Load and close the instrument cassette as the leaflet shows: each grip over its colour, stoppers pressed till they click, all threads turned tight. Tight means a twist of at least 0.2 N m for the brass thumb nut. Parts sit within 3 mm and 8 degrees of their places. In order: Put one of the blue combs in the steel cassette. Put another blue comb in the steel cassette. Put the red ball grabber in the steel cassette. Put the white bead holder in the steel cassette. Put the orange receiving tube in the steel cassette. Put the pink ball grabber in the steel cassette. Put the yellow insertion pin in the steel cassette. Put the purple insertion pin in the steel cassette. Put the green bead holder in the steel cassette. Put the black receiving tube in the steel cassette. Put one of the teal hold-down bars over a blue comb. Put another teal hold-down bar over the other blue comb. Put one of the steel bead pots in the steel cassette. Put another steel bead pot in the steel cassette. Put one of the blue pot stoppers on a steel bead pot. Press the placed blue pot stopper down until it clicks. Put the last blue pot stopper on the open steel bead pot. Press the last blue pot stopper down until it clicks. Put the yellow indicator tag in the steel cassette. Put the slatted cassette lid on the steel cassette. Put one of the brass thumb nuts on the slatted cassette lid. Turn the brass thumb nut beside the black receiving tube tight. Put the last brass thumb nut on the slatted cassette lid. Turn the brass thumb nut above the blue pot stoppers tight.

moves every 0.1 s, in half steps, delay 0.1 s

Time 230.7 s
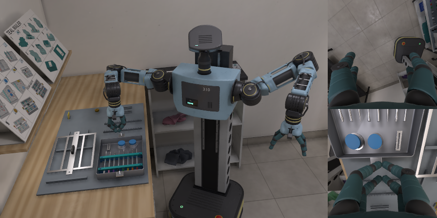C531 R422722581494600500401494491004t519489631i519509631m481510631r481489631e421678657 L618716516500600500409499542112t519566631i519434631m481434631r481566631e651652585

R386510591500500510500t500496500i500506500m500506500r500496500e555462586
R386510591500500510500t500499500m500502500
R386510591500500510500i500501500
R384512593500500510500
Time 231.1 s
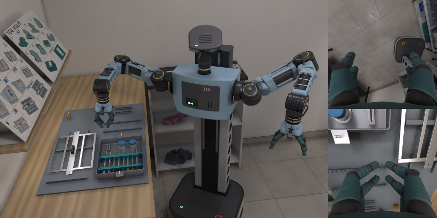C531 R404724596490599499401490491013t519485631i519515631m481515631r481485631e430673670 L618716516500600500409499542112t519566631i519434631m481434631r481566631e651652585

R384512593500500510500
R386512591500500510500t500501500i500499500m500499500r500501500
R386510591500500510500
R385510590500500510500
